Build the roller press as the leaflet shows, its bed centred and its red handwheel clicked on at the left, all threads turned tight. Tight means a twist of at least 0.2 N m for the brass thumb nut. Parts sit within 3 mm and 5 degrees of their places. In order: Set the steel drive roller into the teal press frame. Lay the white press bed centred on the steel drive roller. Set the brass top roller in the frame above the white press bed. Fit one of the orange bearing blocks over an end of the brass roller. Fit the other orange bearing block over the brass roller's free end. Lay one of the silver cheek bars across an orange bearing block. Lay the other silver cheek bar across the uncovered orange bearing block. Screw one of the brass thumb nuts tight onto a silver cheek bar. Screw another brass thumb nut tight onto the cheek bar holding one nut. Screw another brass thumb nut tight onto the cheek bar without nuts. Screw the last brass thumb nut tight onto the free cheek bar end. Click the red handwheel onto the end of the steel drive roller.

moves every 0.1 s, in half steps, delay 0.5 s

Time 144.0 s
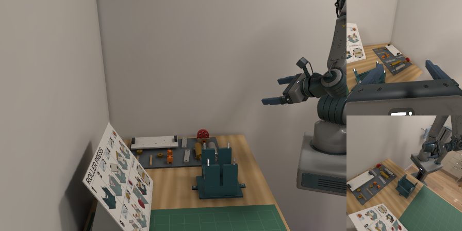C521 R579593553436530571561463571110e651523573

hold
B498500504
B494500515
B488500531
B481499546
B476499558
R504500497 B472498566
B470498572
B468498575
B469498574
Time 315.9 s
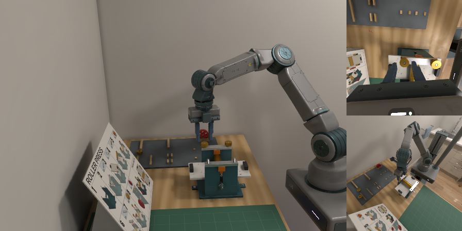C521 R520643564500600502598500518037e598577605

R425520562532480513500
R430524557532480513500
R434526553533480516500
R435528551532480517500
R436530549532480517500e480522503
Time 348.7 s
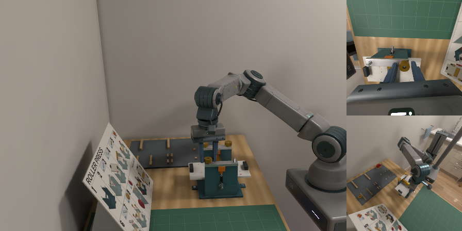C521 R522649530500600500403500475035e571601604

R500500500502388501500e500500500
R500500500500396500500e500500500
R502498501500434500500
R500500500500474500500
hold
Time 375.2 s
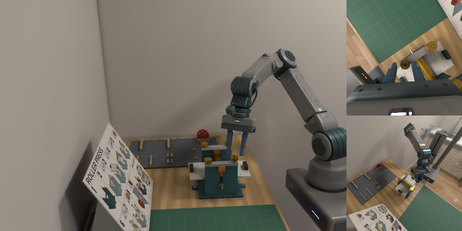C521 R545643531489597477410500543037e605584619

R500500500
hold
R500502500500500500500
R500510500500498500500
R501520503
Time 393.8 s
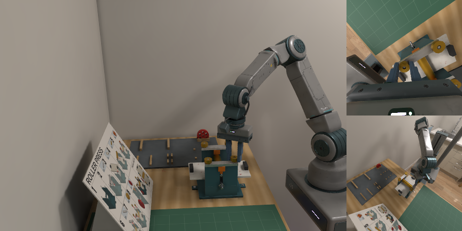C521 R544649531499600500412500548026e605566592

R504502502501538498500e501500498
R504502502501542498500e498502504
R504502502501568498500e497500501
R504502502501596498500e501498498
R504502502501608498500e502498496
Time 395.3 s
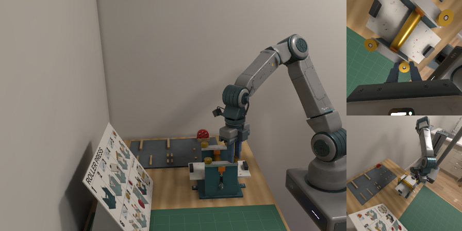C521 R544649531499600500585500552026e606565590

R501502498500500500500
hold
R501502498500500500510
R501502498500500500509
hold
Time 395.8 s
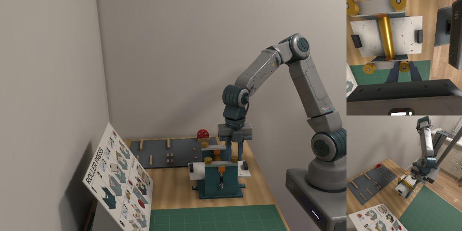C521 R545649531499600500600501504026e607564589

hold
R500500500500492500500
R500500500500454500500
R500500500500414500500e460540551
R499500502500394500500
R499500502500390500500
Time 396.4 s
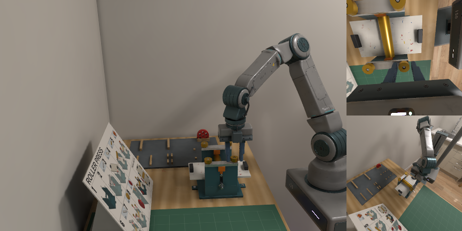C521 R545649531499600500600501504035e607564589

R500498500500390500500
R500500500500392500500e451560544
R500500500500392500500
R500500500500392500500
R500500500500390500500e453560527
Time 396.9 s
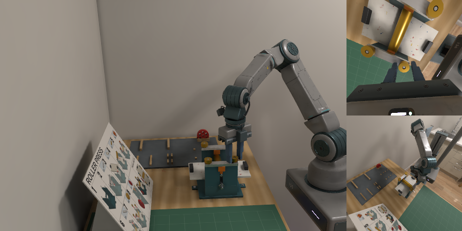C521 R545649531500600500572500569035e598574600

R500500500500390500500
R500500500500392500500e456562517
R500500500500392500500
R499500502500390500500e458564509
R500500500500390500500
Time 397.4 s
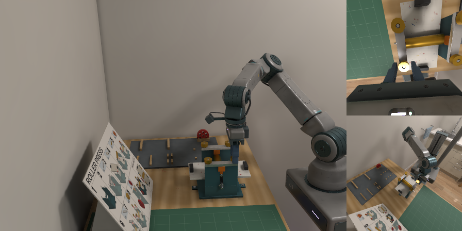C521 R545649531500600500480500598035e586589610

R500502500502390501500e482526499
R500500500502392501500e496502498
R500498500500392500500e501498498
R500500500501390498500e500500500
R500502500501390498500e500500500
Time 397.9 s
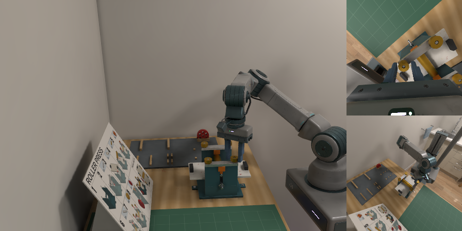C521 R545649531500600500411500545035e577603613

R501500498500390500500e500500500
R500500500500390500500e500500500
R500500500500390500500e500500500
R500500500500390500500e498502499
R500500500500390500500e500500500
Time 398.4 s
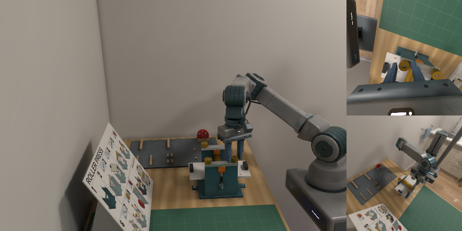C521 R545649531500600500420500440035e575606613

R500500500500390500500e500500500
R500500500500398500500e496506500
R500500500500436500500
R500498500500476500500
hold
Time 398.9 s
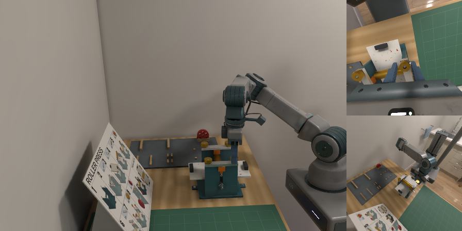C521 R545649531500600500508500400035e575607614

hold
R500502500502500501480
hold
hold
hold
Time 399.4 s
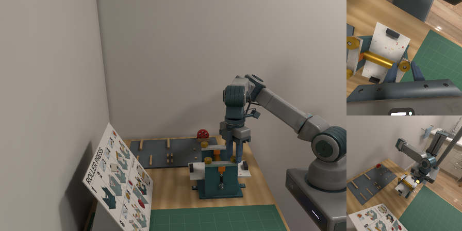C521 R545649531500600500554500416035e574608614

R499500502500502500500
hold
hold
R499500502500544500500
R499500502500590500500
R499500502500610500500
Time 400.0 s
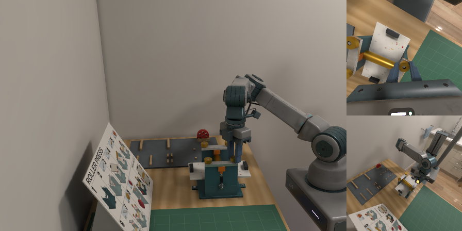C521 R545649531499600500554500416026e574608613

R499500502500610500500
R499500502500610500500
R499500502500612500500
R499500502500612500500e541444479
R499500502500612500500
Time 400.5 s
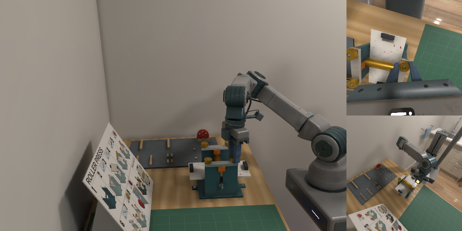C521 R545649531500600500525500403026e577603613

R499500502500612500500
R502502501500612500500
R502502501502612501500
R502502501502610501500
R502502501501610498500
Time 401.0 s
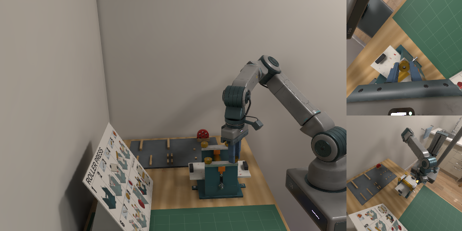C521 R545649531500600500425500434026e590584607

R502502501501606498500
R502502501503582499500
R502502501502554501500e515484476
R500502500500540500500e502498496
R500502500500538500500
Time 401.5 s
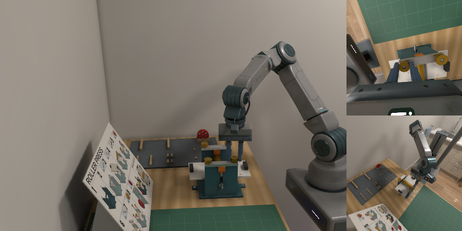C521 R545649531500600500404500528026e602569596

R500502500500538500500e501498498
R502502501500542500500e498502504
R502502501500566500500e497502501
R502502501500592500500e498500499
R502502501500606500500e499500497
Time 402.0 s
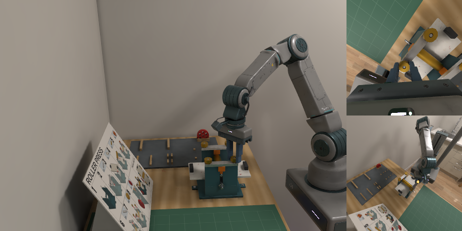C521 R545649531500600500434500575026e606565590

R500502500500610500500e499500497
R500502500500612500500e499500497
R500502500500606500500e498502499
R500502500500580500500e502500496
R500502500500554500500e498500499
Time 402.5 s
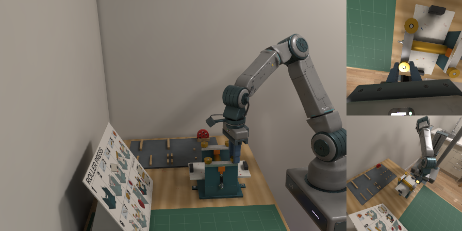C521 R545649531499600500483500598026e606565590

R500502500500540500500e496502503
R500502500500536500500
R500502500500536500500e501500498
R500502500500540500500e496502503
R500502500500566500500e497500501
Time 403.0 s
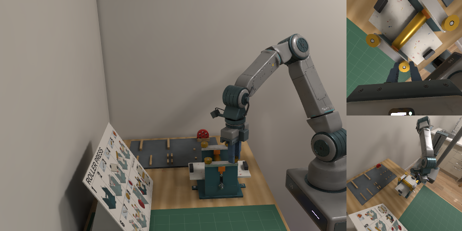C521 R545649531499600500571500570026e607565589

R500502500500586500500e497502501
R500502500500562500500e496504503
R500502500500524500510
R500502500500504500509
hold
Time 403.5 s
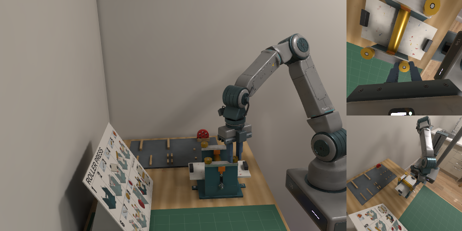C521 R545649531499600500590501544026e607564589

hold
R500500500500492500500
R500500500500454500500
R500498500500412500500
R500500500500392500500e453552561
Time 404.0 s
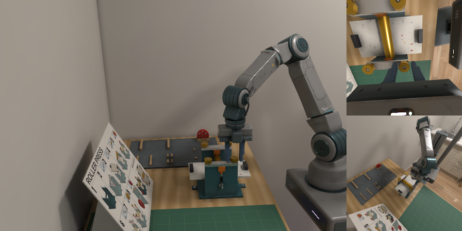C521 R545649531499600500600501504035e606565589

R500500500500388500500
R500500500500388500500
R499500502500390500500
R499500502500390500500e451562539
R500500500500388500500
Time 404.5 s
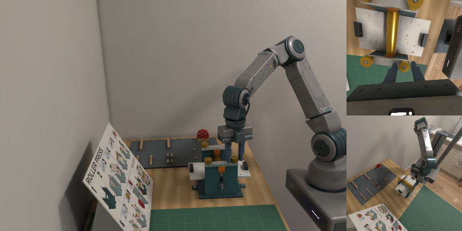C521 R545649531499600500589500545035e600571598

R500500500500388500500
R500500500500388500500e454564521
R499500502500388500500
R499500502500388500500e458562511
R500500500502390501500
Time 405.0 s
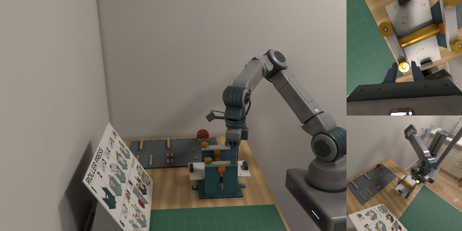C521 R545649531500600500518500598035e590584607

R500500500500390500500
R500500500500388500500e481530501
R500500500500388500500e496504498
R503500499502388501500e505490498
R502500501500388500500e498502499
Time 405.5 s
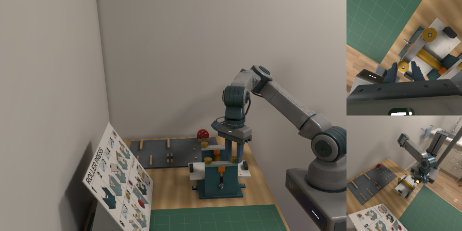C521 R545649531500600500418500558035e577603613

R500500500501388498500e498502499
R498500499500388500500e503496499
R501500498500388500500e503496499
R502500501500388500500e500500500
R500500500500388500500e498502499
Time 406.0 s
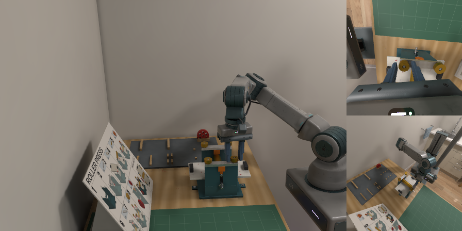C521 R545649531499600500408499460035e575607614

R500500500500388500500e498502499
R500500500500388500500e498502499
R500500500502388501500
R500500500502388501500
R499500502500396500500
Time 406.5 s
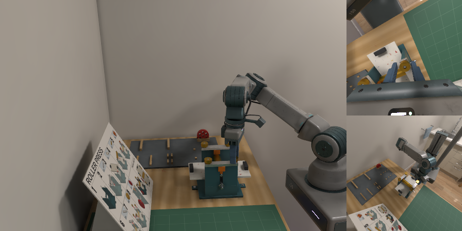C521 R545649531500600500487500401035e575607614

R499500502500434500500
R500500500
hold
R500500500500500500500
R500500500500500500480
